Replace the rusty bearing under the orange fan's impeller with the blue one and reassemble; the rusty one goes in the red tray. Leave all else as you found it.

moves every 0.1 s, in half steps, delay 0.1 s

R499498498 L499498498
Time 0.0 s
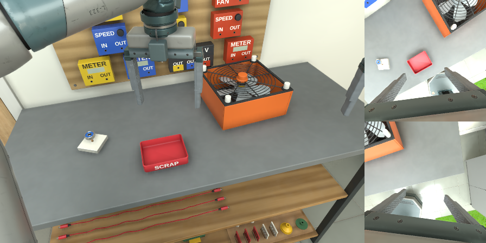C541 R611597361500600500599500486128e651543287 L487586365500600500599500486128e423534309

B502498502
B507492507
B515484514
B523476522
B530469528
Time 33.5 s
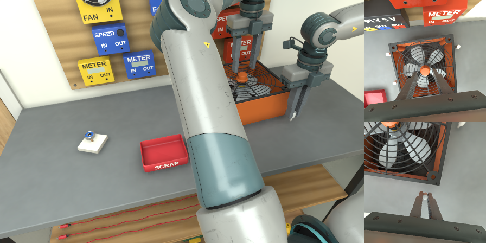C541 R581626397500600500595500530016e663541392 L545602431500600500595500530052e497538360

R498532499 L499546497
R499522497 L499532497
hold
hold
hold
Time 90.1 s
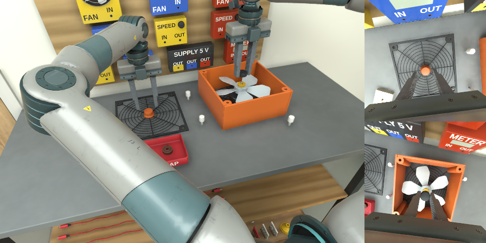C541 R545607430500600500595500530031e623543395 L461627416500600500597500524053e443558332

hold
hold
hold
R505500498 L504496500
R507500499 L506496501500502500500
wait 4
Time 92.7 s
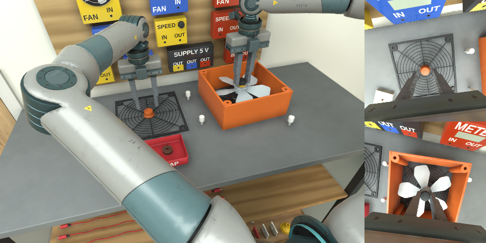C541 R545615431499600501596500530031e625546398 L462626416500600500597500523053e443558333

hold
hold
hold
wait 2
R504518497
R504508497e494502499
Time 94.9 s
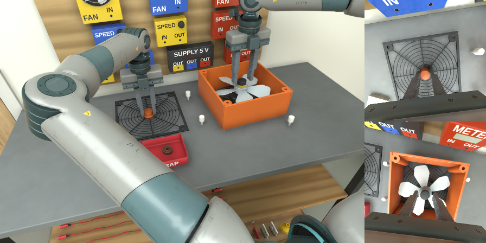C541 R545612431500600500596500530049e624545397 L462635416500600500597500524031e441562333

R546444458500500500486 L504456500
R573458434e582458483 L517420502e521464506
R592472414e606458481 L532392503e532448512
R605490403e617466481 L557382506
R608508397e619478481 L581386512500498500500
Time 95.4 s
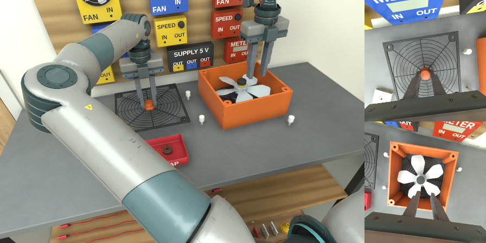C541 R556603420500600501596500530035e635538393 L464623417500600500597500524031e443557333

R607528399e616490482 L604404516
R602546404e608502485 L621422518500496500500
R591570413e592516495 L633440520
R577586427e572526503 L641454522500496500500
R553588448e546532512 L643468523
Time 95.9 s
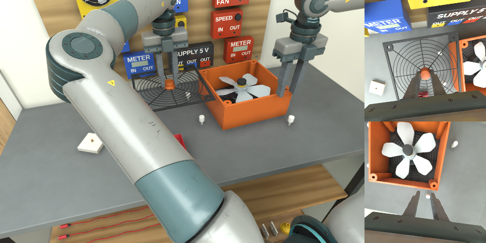C541 R575611402500600501595500530035e658535389 L485606420500600500597500526031e455547339

R532576467e524530514 L645478524
R515548483e509522513 L646486522500498500500
Re503514508 L646490522500496500500
L646496522
R501502498 L646500522
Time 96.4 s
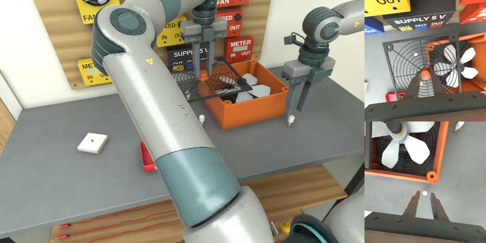C541 R581623397500600500595500530035e664539391 L517603426500600500596501528031e475541352

L646506522501498498500
L639510521501496498500e601502549
L617510516
L590508512
L555504506
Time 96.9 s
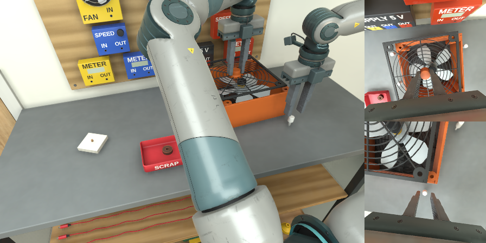C541 R581623397500600500596500530035e664539391 L541604430500600500595500530031e491541359

hold
hold
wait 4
R497498496 L496498498
hold
hold
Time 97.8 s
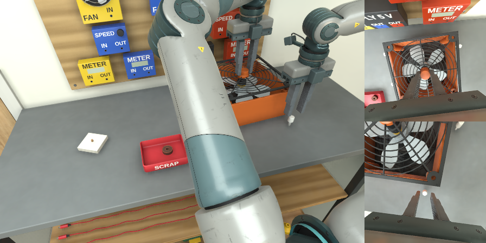C541 R581623397500600500596500530035e664539391 L546605431500600500595500530031e495541361

L497498496
hold
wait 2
L499508497
L499518497
L499526497
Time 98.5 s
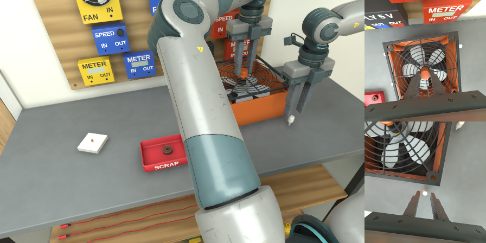C541 R581623397500600500595500530035e664539391 L545605430500600500595500530031e495541361

L501522498
L501514498
L499508497502498501522
L499502497
hold
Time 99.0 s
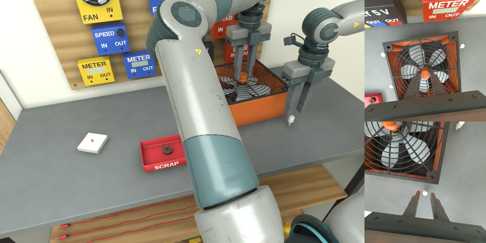C541 R581623397500600500595500530035e664539391 L545610431500600500595500530043e494543362

L499498497500500500500
hold
L499488497
L499474497
L499456497
L495442497
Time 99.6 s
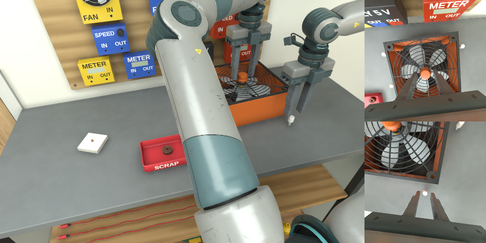C541 R581623397500600500595500530035e664539391 L545609430500600500595500530053e494543362

L470438503
L436442506500500500482
L397458513e462498486
L370476518e447508485
L354500518e437520486
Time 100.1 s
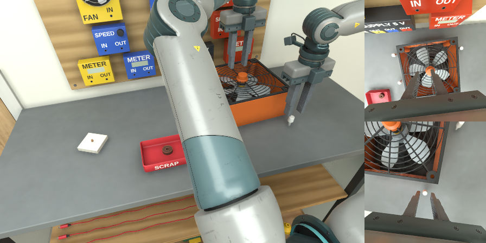C541 R581623397500600500595500530035e664539391 L535598432500600500595500530035e490540358

L351520519e434532489
L356546519e432542493
L366568518
L388594513
L412610510
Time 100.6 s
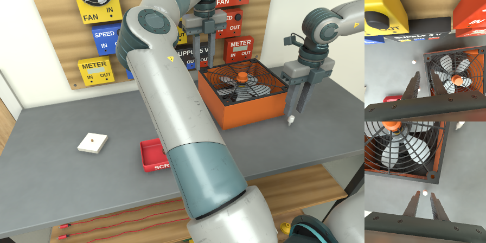C541 R581623397500600500595500530035e664539391 L507605436500600500595500530035e476547356

L442606504
L468588502
L487556500
R501498498 L496528498
hold
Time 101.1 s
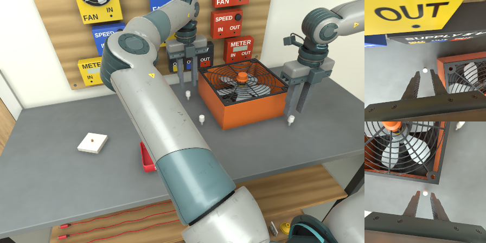C541 R581623397500600500595500530035e664539391 L498622438500600500595500530035e470555357

hold
hold
hold
R501514498 L500514500
R501530498 L500528500500502500500e503512508
R501544498 L500542500
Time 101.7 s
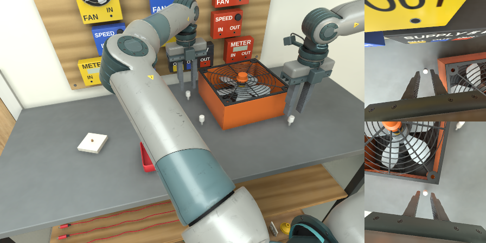C541 R581624397500600500595500530035e664540392 L498624438500600500595500530035e469557357

R498546499 L501544498
R499534497500498500500 L501534498
hold
hold
hold
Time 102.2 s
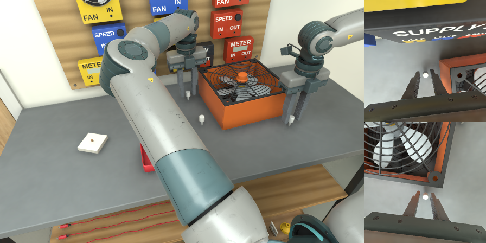C541 R580631397500600500595500530035e663543394 L497631438500600500596500530035e468559357

hold
R501498498500500500465 L501498498500500500465
hold
hold
hold
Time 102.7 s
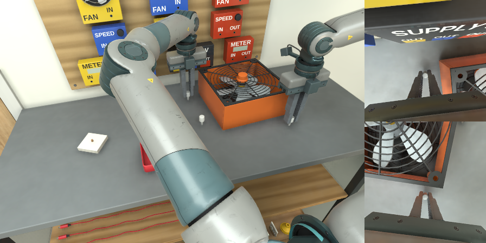C541 R580631397500600500595500530016e663543394 L498631438500600500596500530016e468559357

R501488498 L500488496
R501472498e502488492 L500472496
R500444500e504476484 L501442498
R500412504e505464476 L506410501
R499388511e505460473 L514386507
R496372521e500460473 L525372513
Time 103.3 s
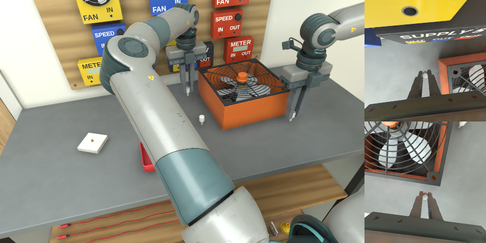C541 R580622398500600500595500530016e664538390 L498622438500600500596500530016e471554357

R494380539e490468479 L542382523
R487398565e477482493 L564400537
R485430578e469496504 L575432542
R486464576e469508513 L571464540
R490488555e478512513 L553486529
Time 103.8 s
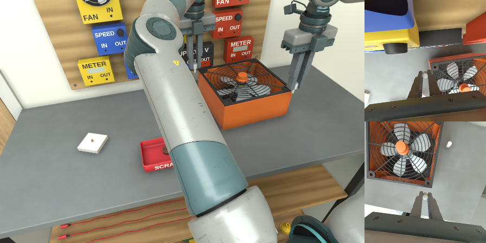C541 R579603406500600499595500530016e662534388 L506603443500600500596500530016e485549362

R494498530 L530496515
L513498505
hold
hold
hold
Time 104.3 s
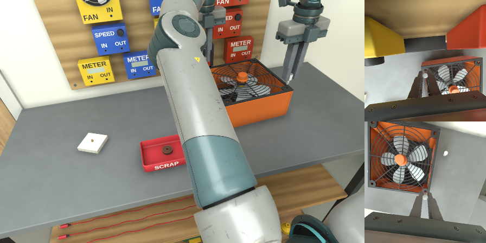C541 R578602414500600500595500530016e659535389 L513602447500600500596500530016e494550365

hold
R498510499 L499512497
R499522497 L499522497
R499530497 L499530497
R499530497 L499530497
R501520498 L500520496
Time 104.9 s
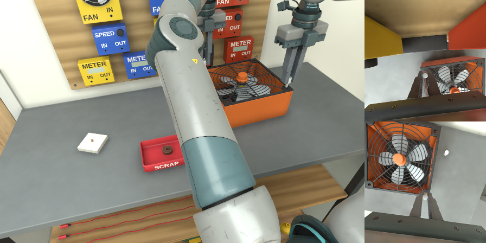C541 R577605414500600500595500530016e659536390 L513605448500600500596500530016e493551366

R501510498
hold
R501504498500502500500
hold
hold
R501504498500500500500
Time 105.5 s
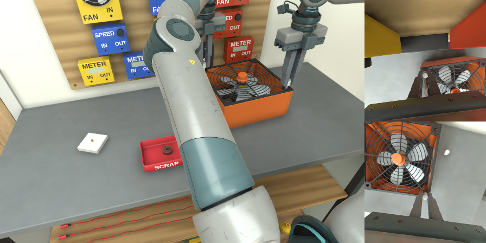C541 R577607414500600500595500530016e660537391 L513607447500600500596500530016e491552365

L499504497
R501510498 L499510497
R499518497 L499518497
R499526497 L499526497
R499530497 L499532497
R499528497e496510507 L500532496
R498532499 L500538496
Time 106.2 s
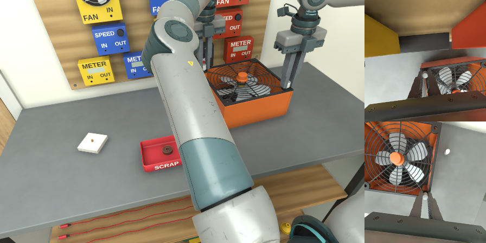C541 R578609414500600501595500530016e660538392 L513609447500600501596500530016e490553365

R498532499 L499536497
hold
hold
hold
R499508497 L500520496
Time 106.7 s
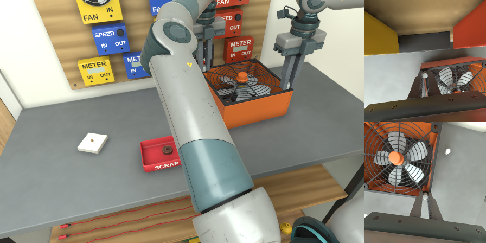C541 R577610414500600501595500530016e660538392 L513610447500600502595500530016e489553366

R499496497 L500510496
R499494497 L500502496
L500494496
L500492496
hold
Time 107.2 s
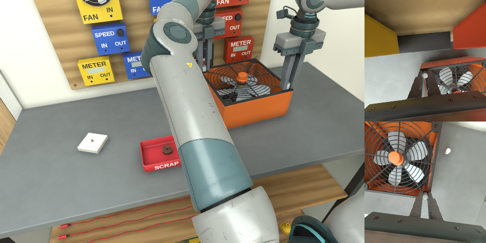C541 R577610414500600500595500530016e660539392 L513610447500600501596500530016e490553365

hold
hold
R499496497 L500494496
R499498497500500500519 L499498497500498500519
hold
hold
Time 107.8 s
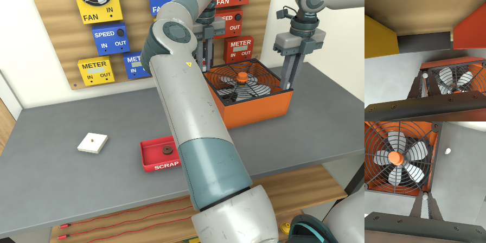C541 R577610414500600500595500530034e660538392 L513610447500600500595500530035e490553365

hold
R500500500 L501500498
R501488498 L502488496
R501474498 L500474496
R499454497 L500456496
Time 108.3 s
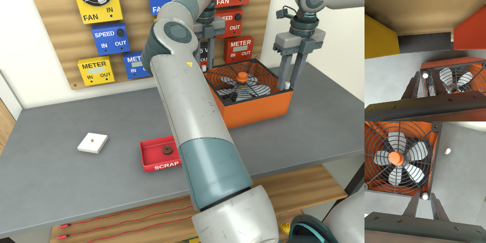C541 R577610414500600500595500530035e660538392 L513610448500600500595500530035e490553366

R499444502e492480489 L500444491
R502442528502500501500e487484494 L497444470
R506450559e484496501 L494454436
R508470596504500502500e478514513 L489478402e411452433
R509492621506500501500 L487500379e389456417
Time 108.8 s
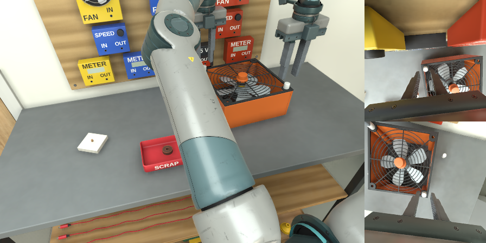C541 R578599419499600500595501530035e658536390 L513600442500600500595500530035e485546360

R509514632506500501500 L487522366e385466413
R511532638508500502500 L490536360
R511550633508500502500 L489550362
R512568627 L490562369
R510586610506500501500 L491578384e420518442
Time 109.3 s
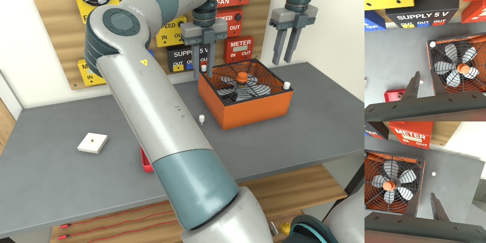C541 R579602442498600503595501530035e653542395 L510604420499600501595500530035e467541346

R506600590506500501500 L492590400e435524456
R505596561 L496586428
R504580536 L498572454
R504550515 L501546476
hold
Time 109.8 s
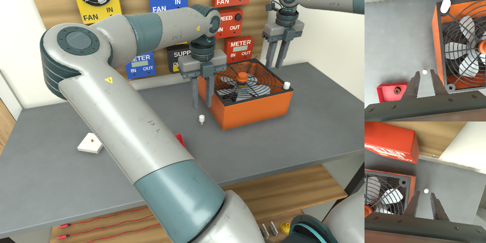C541 R581621460498600506595500530035e649555402 L509621402500600500595500531035e454545337

R502510501 L501508494
R501502498
hold
hold
hold
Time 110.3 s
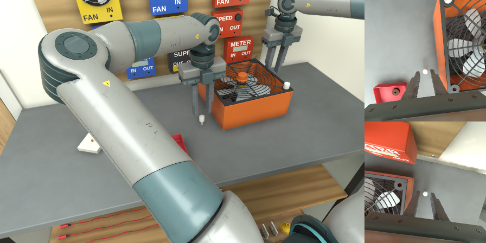C541 R581623460498600506595500530035e649556403 L509623401500600500595500530035e453546337

hold
hold
L503498499
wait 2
R501514498 L501514498
R501528498 L501530498500502500500
R501542498e496518507 L501544498
R501544498 L501546498
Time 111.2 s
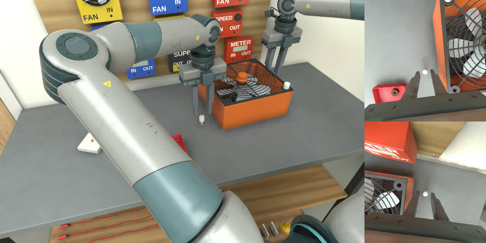C541 R581625460498600506595500530035e650557403 L509625401500600500595500530035e453547337

R501532498 L501532498
hold
hold
hold
R501500498500500500465 L501500498502500501465
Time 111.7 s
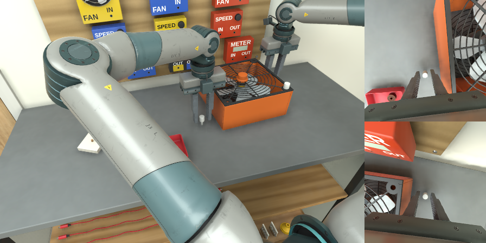C541 R581631460498600506595500530035e650558403 L509631401500600500596500530035e452550339

hold
hold
hold
R501496498 L501496498
R501480498 L501480498
R499456497 L501456498e509480496
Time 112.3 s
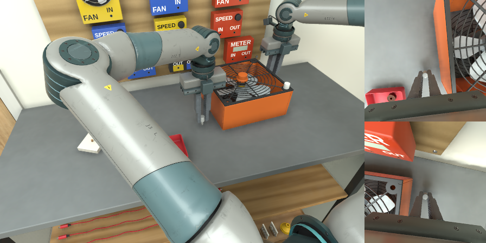C541 R581631460498600506595500530016e650558403 L509631401500600500596500530016e452549338

R496420498 L504420497e514464489
R492390498 L511390496e522452487
R479372501 L525372495e532446489
R462370503 L542370492e543442495
R436390506 L569390488e556444508
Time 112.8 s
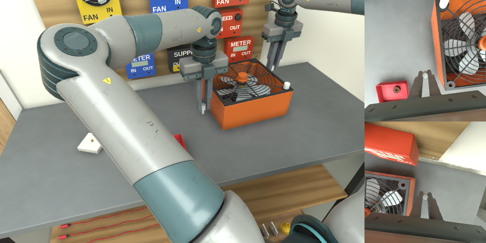C541 R580616461498600506595500530016e647552401 L510616401500600501595500530016e455542336

R414416511 L590416485e565450517
R411454509503500499500 L593454484e560466523
R425484507 L581484487e548480524
R451498504 L552500490
hold
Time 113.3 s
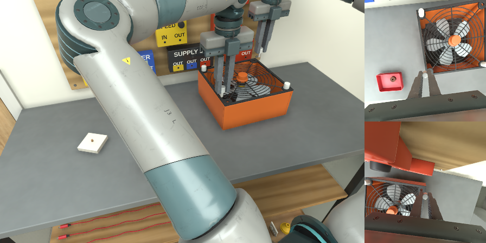C541 R564601463498600506595500530016e624549399 L526602399499600500596501530016e467533338

hold
hold
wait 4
R504498497
hold
hold
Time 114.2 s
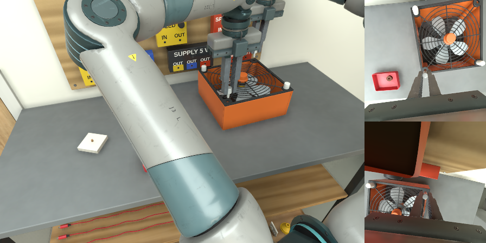C541 R562602463498600507595500530016e623549399 L529602398500600500596500530016e467532339

hold
hold
R502510496 L502510496
R502522496 L502520496
R504532497 L502528496
R503530499 L503528499498500499500
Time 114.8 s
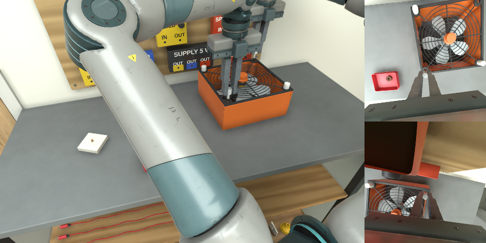C541 R562604463498600507595500530016e624550399 L529604398500600500595500530016e467533339

R502522496 L501520498
L501512498
hold
hold
hold
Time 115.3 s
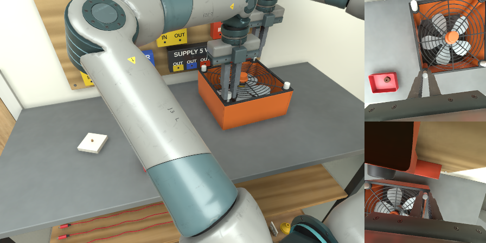C541 R562607463498600507595500530016e626551400 L529607398500600500595500530016e466535340

R501512498 L501510498
R501520498 L501518498
R501528498 L501526498
R503530499 L504530497500500500500
R504532497 L504528497
R504538497 L503532499e500510509
